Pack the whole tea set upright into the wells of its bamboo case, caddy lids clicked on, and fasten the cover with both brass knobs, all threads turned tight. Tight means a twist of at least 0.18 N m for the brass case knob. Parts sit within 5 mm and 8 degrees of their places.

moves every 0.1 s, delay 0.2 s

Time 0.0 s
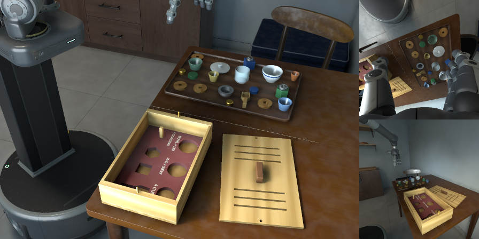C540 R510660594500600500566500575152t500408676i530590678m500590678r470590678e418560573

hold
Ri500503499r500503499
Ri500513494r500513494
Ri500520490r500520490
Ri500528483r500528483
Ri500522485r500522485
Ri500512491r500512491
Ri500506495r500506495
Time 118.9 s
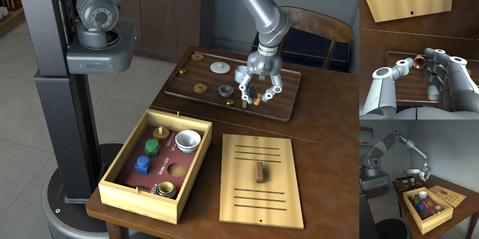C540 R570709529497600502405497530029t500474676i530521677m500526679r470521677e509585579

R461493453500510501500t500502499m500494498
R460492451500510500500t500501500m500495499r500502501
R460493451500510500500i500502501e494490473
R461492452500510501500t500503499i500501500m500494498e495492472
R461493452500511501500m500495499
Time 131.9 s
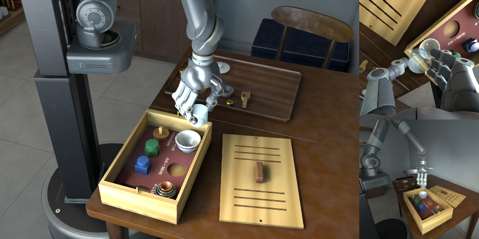C540 R517695490498600499415498448055t500461677i530535678m500539679r470535678e479558550

R478511456499497501500
R483522465499498501500
R489528477499498500500
R493529486
R496526494
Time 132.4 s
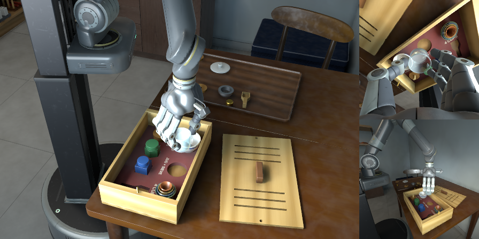C540 R505699464497600499419497442055t500461677i530535678m500539679r470535678e484563534

R499522498
R500516500
R500510500
hold
hold
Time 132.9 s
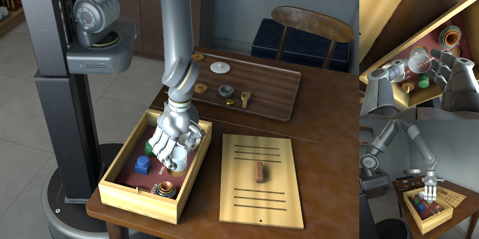C540 R503712460498600498419497441055t500461677i530535678m500539679r470535678e490570526

hold
R500500500
hold
hold
hold
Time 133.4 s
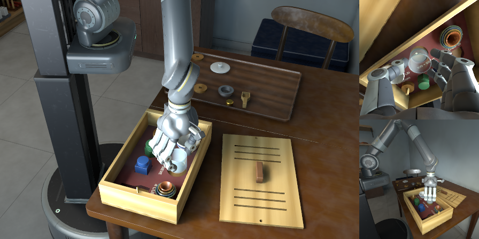C540 R503713460498600498419497441055t500461677i530535678m500539679r470535678e490571526

R500501500
R499502500500500501500
R499504500
R500506500
R500508500
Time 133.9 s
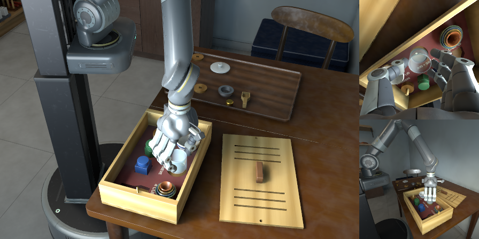C540 R503714460497600498419497441055t500461677i530535678m500539679r470535678e491571525

R500509500
R500508500
R500506500
hold
hold
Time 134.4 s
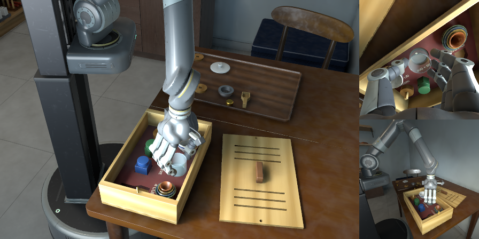C540 R503718460497600498419496441055t500461677i530535678m500539679r470535678e493574523

hold
Rm500498499
Rt500501500m500499500
Rt500499500i500501500m500501500r500501500
Rt500497500i500503500m500502500r500503500
Rt500496500i500504500m500503500r500504500
Rt500495500i500505500m500504500r500505500
Rm500502500r500504500
Rm500500499r500503500
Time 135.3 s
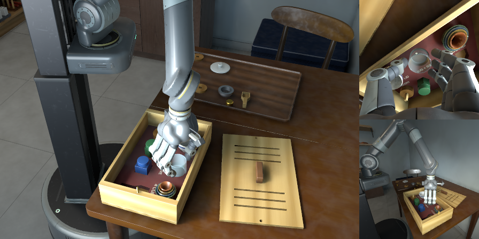C540 R503719460497600498419496441060t500459677i530538678m500541679r470537678e493574523

R500499500t500499499
R500490501i500501500
R501479503
R505466511
R510461523500501500500
R517470537
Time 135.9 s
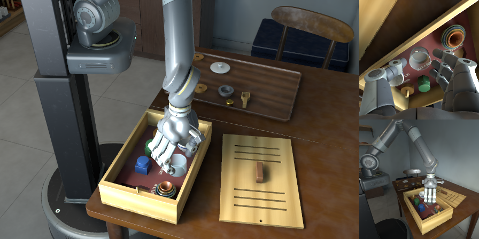C540 R503714460497600498419496441063t500456676i530541678m500542678r470541678e491571526

R522484549500502501500
R525495555501502501500
R525500556501502500500
R525502556501502500500
R525502556500502500500
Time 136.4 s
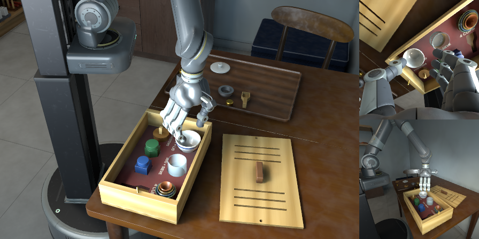C540 R512702482497600498418496444063t500456676i530541678m500542678r470541678e485561545

R525503555500502500500
R525502555501503500500
R524502556501503500500
R524502556501502499500e496500523
R524502555501502499500e498502522
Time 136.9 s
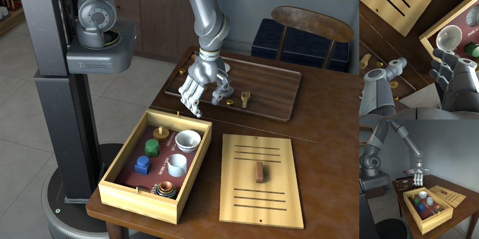C540 R526703512497600498415496448063t500456676i530541678m500542678r470541678e483560562

R525502555e500504524
R525503556500502500500
R525505555500502500500
R523510551501502499500
R520516545501502499500
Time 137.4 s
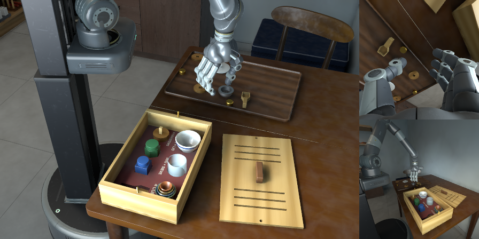C540 R539704544497600498413496451063t500456676i530541678m500542678r470541678e482562577

R515521533
R510524522
R505520511
R501514503
R500507500
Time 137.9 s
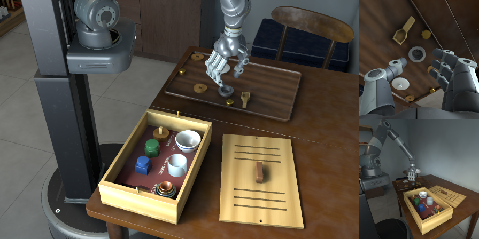C540 R548714566497600498412497453063t500456676i530541678m500542678r470541678e489570589

hold
R500500499500501500500
hold
hold
hold
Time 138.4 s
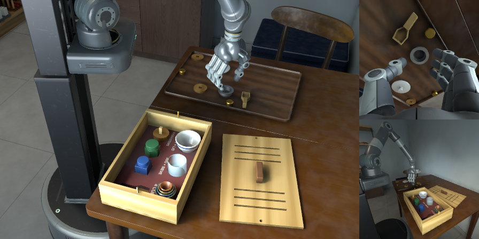C540 R549717566497600498411497454063t500456676i530541678m500542678r470541678e491572590

R499507500t500498500i500503500m500502500r500503500
R499514500
R500517499
R500516499
R499514500
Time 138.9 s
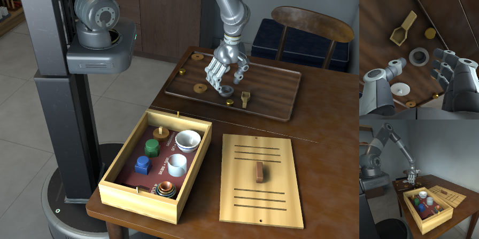C540 R549721566497600498411497454065t500455676i530543678m500543678r470543678e493574590

R499512499
R500509500
R500505500
R500502500
hold
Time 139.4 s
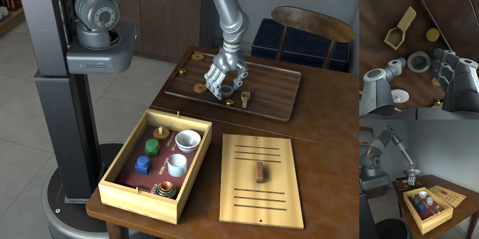C540 R548728566497600498411497454066t500454676i530544678m500544678r470543677e498578590

hold
Rt500504500i500496500m500496500r500496500
Rt500505500i500495500
Rm500495500r500496500
Rt500505500i500496500m500496500r500496500
Rt500503500i500499500m500499500r500499500
Rt500506499i500498500m500497500r500498500
Rt500509498i500496499m500495499r500496499
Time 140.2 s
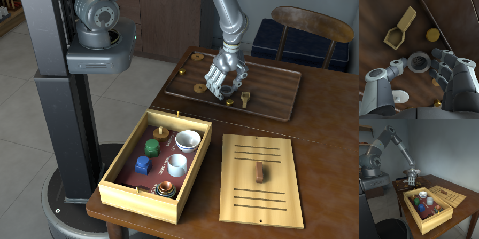C540 R548728566497600498411497454058t500459676i530539678m500539678r470539678e498578590

hold
R500499499t500509499i500495500m500492499r500495500
R499490498m500490499
R498480496i500497500
R494469487500499500500t500505499i500499500m500491499
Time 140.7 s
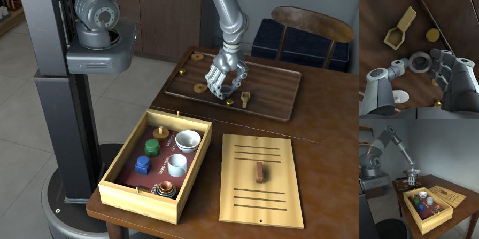C540 R548728566497600498411497454055t500463675i530534677m500541678r470534677e498578590

R489464476t500503499i500501500m500492499r500501500
R483468463501499500500t500502500i500502500m500493499
R479477453t500501500m500494499r500502500
R477486448500499501500t500501500i500502500
R476492447499498501500t500501500r500502501
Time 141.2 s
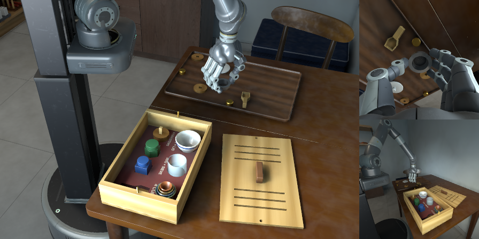C540 R542712553498600499412498453056t500462676i530534677m500541678r470533677e488567583

R476494447m500495500
R476494446500499500500
R476495446500499500500
R476495446499498500500
R476494446
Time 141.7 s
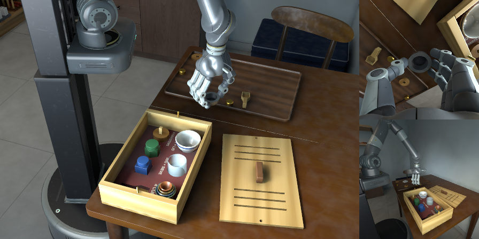C540 R530707523498600499413498451056t500461676i530535678m500540679r470536678e485562567

R476494447500499501500t500501500i500501501
R477495446500499501500
R477495446
R476495448499499500500e498502471
R477495451499498500500
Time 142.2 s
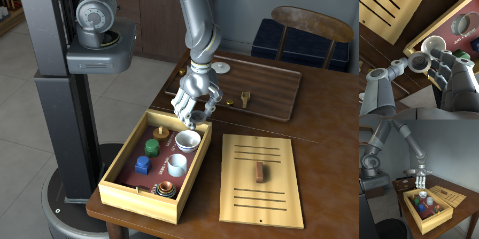C540 R517704493498600499414498448057t500460676i530536678m500540679r470536678e485561552

R480498454
R482502460
R485506466500499500500
R487508472
R491512480
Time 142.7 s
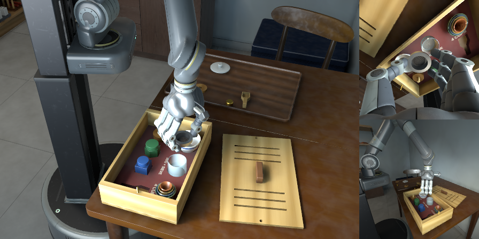C540 R506704468498600499416498446057t500460676i530536678m500540679r470536678e486564536

R495514488499500500500
R498512494
R499509498
hold
hold
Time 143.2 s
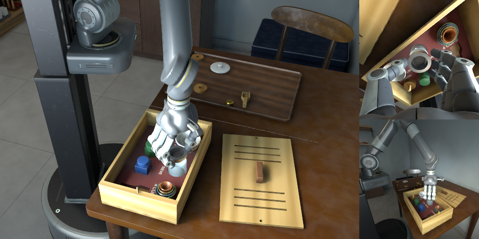C540 R502710460498600499416498446057t500460676i530536678m500540679r470536678e489569527

hold
hold
R500500500
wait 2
R500501500499500500500
R501503500
R501504500
R500506500
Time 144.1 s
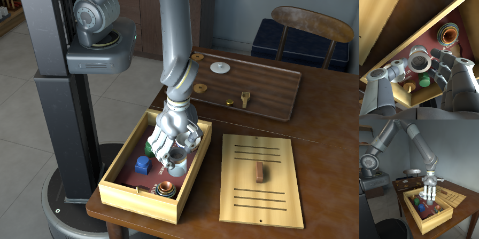C540 R502711460498600498416497446057t500460676i530536678m500540679r470536678e489569527

R500507500
R500508500
R500507500
R500505500
hold
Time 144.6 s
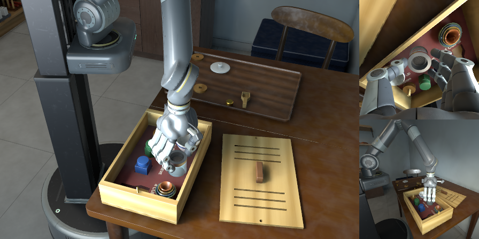C540 R502715460498600498416497446057t500460676i530536678m500540679r470536678e491571525

hold
hold
Rt500501500m500498500
Rt500501500m500499500
Rt500498500i500502500m500502500r500502500
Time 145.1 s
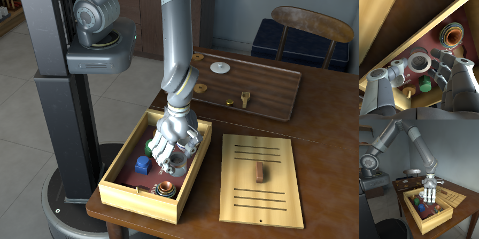C540 R502716460498600498416497446057t500460676i530536678m500540679r470536678e491572524

Rt500497500i500503500m500503500r500503500
Rt500495500i500505500m500504500r500505500
Ri500506500r500506500
Ri500504500m500501500
Rt500499500
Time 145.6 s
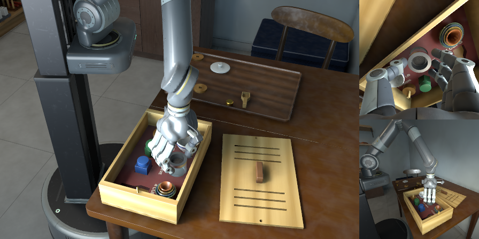C540 R502716460498600498416497446062t500457676i530539678m500542679r470538678e491572524

R500496500m500499500r500501500
R500489500
R500481501
R500475501501500499500
R499476500502500499500
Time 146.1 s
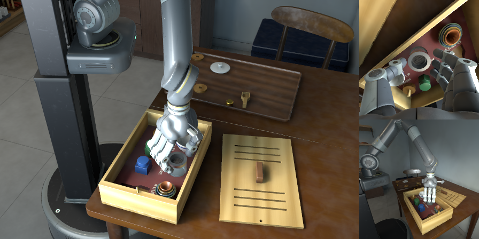C540 R502714459498600498416497446065t500455676i530542678m500543679r470543678e490571526

R500483499502500499500
R501490499501500499500
R500496500
hold
hold
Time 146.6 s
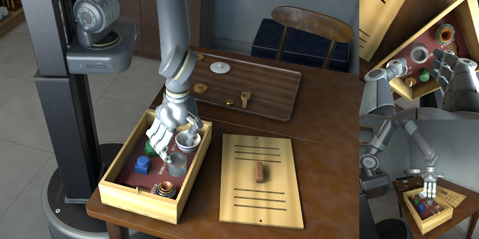C540 R503703460500600500416500446065t500455676i530542678m500543679r470543678e485566529

hold
Rt500498500i500505501m500502500r500504501
Rt500486503i500519501m500513502r500519501
Rt500469504i500554496m500531503r500554495
Rt500457500i500560489m500539500r500561490
Rt500463496i500558478m500534497r500559479
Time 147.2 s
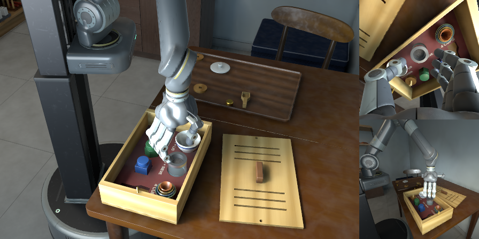C540 R502703460500600500416500446071t500452677i530548679m500546679r470548679e485566529

Rt500479495i500530485r500530484
Rt500491497i500516490r500516489
Ri500508493r500508493
hold
R501496503t500507500m500492500
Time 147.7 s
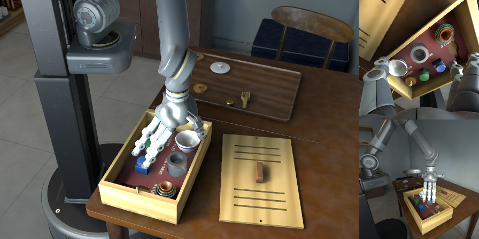C540 R502703460500600500416500446152t500410677i530620661m500590679r470619662e485566529

R502488508t500512500m500489500
R504484521500499500500m500490499
R508485537500498500500t500509499m500491499
R511490550500498500500t500507499m500490499
R512495557501497500500t500507500m500489500
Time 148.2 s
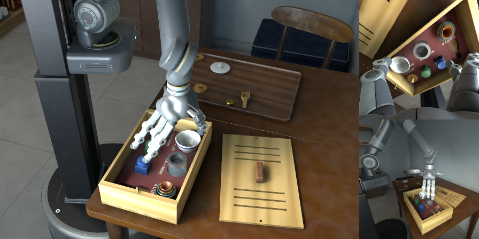C540 R503699464500600500416500445138t500418677i530619662m500579679r470624657e482562534

R512499558501497500500t500507500m500488500
R512501559501497500500t500507500m500488500
R513501560501497500500t500507499m500488500
R512501560t500507499m500488500
R512501559500498500500t500508500m500488500
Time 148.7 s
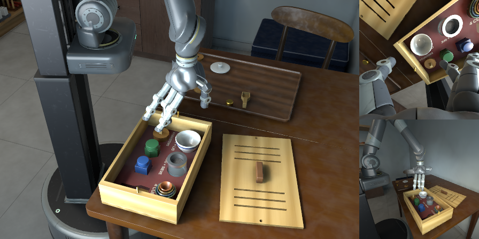C540 R509696495501600500419500441111t500428676i530619662m500563678r470624657e471554550

R512501559501497500500t500509500m500488496
R512501560501497500500t500510500m500488490
R512501560501497500500t500510500m500493493
R511501560501497500500t500510500m500495493
R511502560501497500500t500509500m500498495
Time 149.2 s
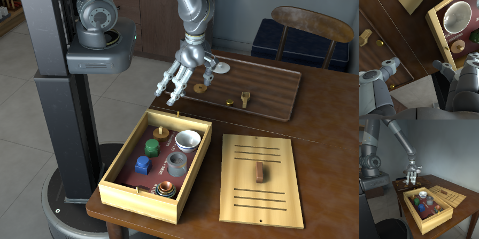C540 R516697528500600500422500437081t500439676i530619662m500543674r470624657e462551560

R511506559501497500500t500511493m500498496
R511513557501497500500t500512488
R510523549t500506496m500497499r500500501
R508535538501498499500t500502504i500503497m500494499r500496504
R505539526t500500499i500506495m500501500r500499500
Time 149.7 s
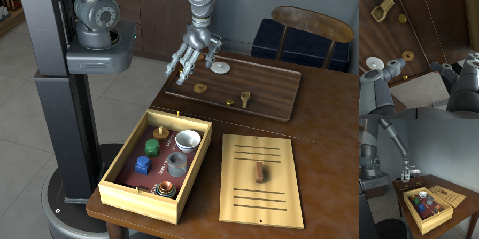C540 R521700561500600499426500433060t500455671i530619662m500538666r470624657e463552570

R503536513t500503496i500506495m500501500
R501528505t500504496i500504497m500497499r500500499
R501520500t500501494i500503497m500502500r500504496
R500512499t500499497r500505496
Rr500505496
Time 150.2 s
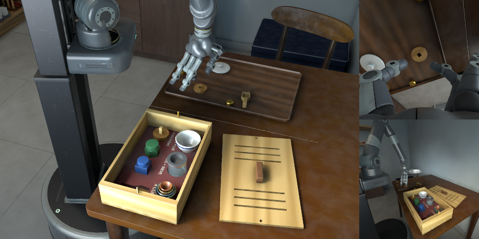C540 R524719574500600500427500432053t500460667i530623658m500536665r470619662e479561581

Rt500499499r500505496
Rr500504496
hold
hold
R500509500500499500500r500504496
R500518500r500503497
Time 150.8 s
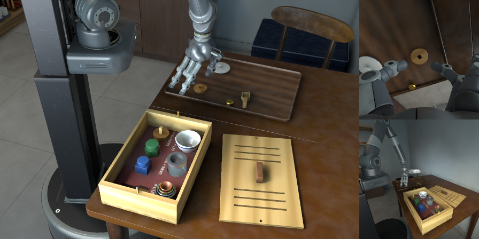C540 R524722574501600500427501432055t500460664i530625657m500538665r470622659e482563581

R501521499500499500500
R500517499
R499512500500499500500
R500508500r500503497
R501504500
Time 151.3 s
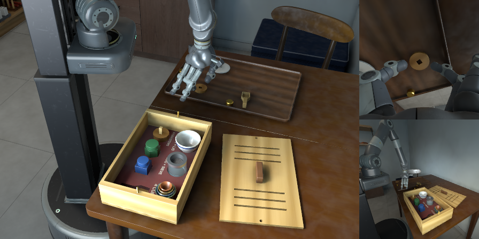C540 R524730573501600500428501431055t500460664i530625657m500538665r470620661e490568580

hold
Rr500503497
hold
Rt500502497m500496495r500506495
R499501500t500505494m500495495
R500502500m500495496
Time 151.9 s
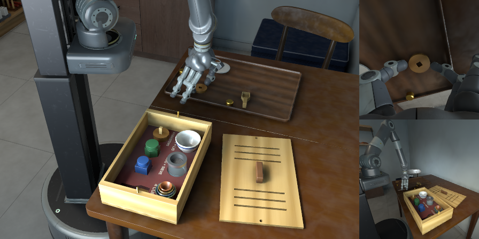C540 R524732573501600500428500430055t500460663i530625657m500538665r470618663e492569580

R500502500t500503497m500496499
R500502500t500501500m500499500
Rt500499504i500498502m500494498r500499500
Ri500494505r500497502
Rt500501502i500493506m500494498r500497503
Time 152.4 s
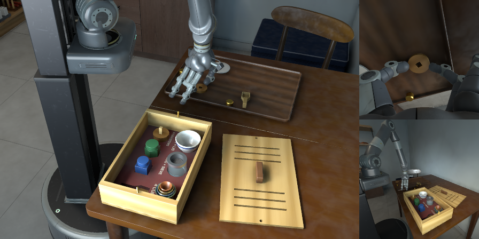C540 R524733573500600500428500430045t500464657i530625657m500533660r470624658e493570580

Rt500502500i500494505r500499500
Rt500503499i500495504
R500500500
R500492498500501500500
R500482495500503500500
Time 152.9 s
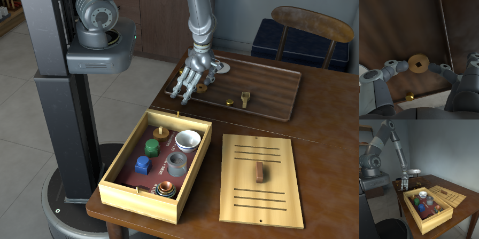C540 R524733573501600500428501430045t500463660i530617663m500531659r470616665e493570579

R498473486500509500500t500504498i500498501m500496500r500505496e477483494
R497470476500516500500i500497502m500495499r500504497e474481489
R494471463500523500500t500505497i500497502m500494499r500503498e476483488
R492474454500529500500t500505497i500496502m500492498
R488478448500532501500t500506497i500496503m500491497r500499500
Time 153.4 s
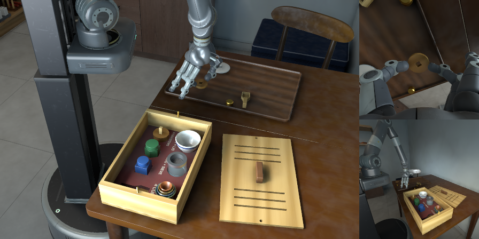C540 R523722567501600500419501441044t500464660i530614666m500531660r470615665e483562577

R484481444500533501500i500496503
R480483443499533500500i500496503m500489496r500498502
R477483443499533500500t500507497i500495503m500488496r500493505
R473483443499533501500
R470484445499533501500t500508496i500496502m500487495r500495503
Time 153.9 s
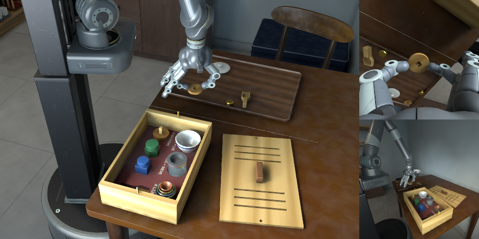C540 R516710539501600501400501497044t500464659i530608669m500531661r470615665e473556568

R468485448499533501500t500509496i500496502m500486494r500497502
R466488452499532501500i500495503m500485494r500496502
R468496458499529501500t500510496i500495503m500484494r500495503
R471505466499525501500e512505487
R478515475499519501500i500496502m500483493r500494503
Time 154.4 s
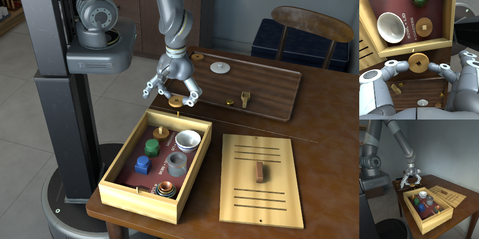C540 R499701510501600500417501556044t500464659i530602673m500531661r470607670e467553560

R485522483499514501500
R492523491499508501500
R496520496499503500500i500498501r500496502
R497514499i500498501r500495502
R499509499500500500500
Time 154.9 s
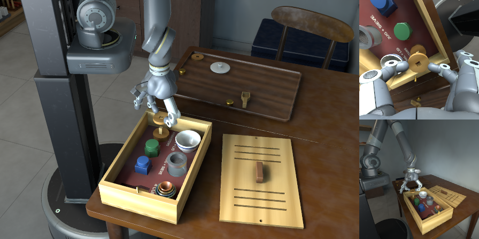C540 R489709497500600500441500580044t500464659i530597675m500531661r470600674e478558551

R500505500
hold
hold
hold
hold
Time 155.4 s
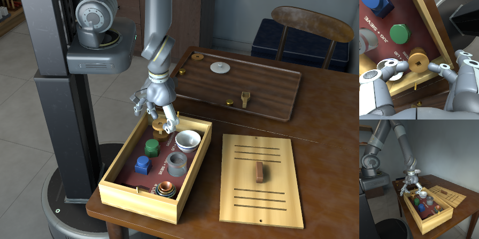C540 R488714497500600499441501581044t500464659i530596676m500531661r470595676e482560548

R501501499
R501503499500501499500
R501504499
R500505500
R500506500
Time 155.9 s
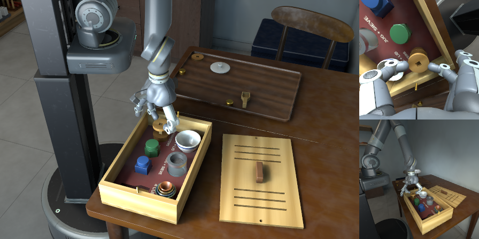C540 R489715497501600499442501581044t500464659i530596676m500531661r470595676e483560547

R500506500
R500504500
R500504501
R501505501502500501500
R501506501504500501500
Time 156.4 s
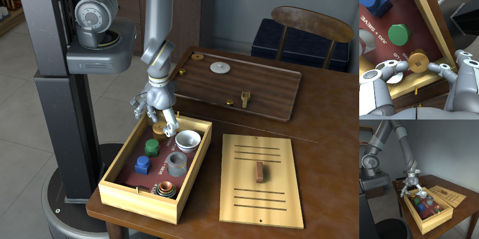C540 R488717496501600500442501581044t500464659i530596676m500531661r470595676e485562545

R501507501504499501500
R500506501504499501500
R500506500504500501500
R501505500503500501500
R501503500502500501500
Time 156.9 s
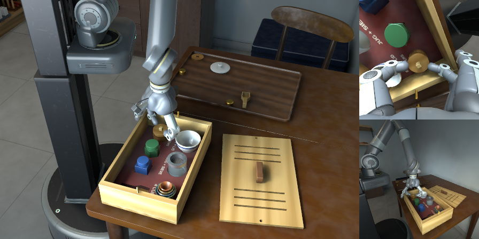C540 R489720496498600507440493580044t500464659i530596676m500531661r470595676e489565541

hold
R500501501500500500500
hold
Rt500508497i500499500m500487495
Rt500503499m500496499
Rt500499501i500501500m500501500
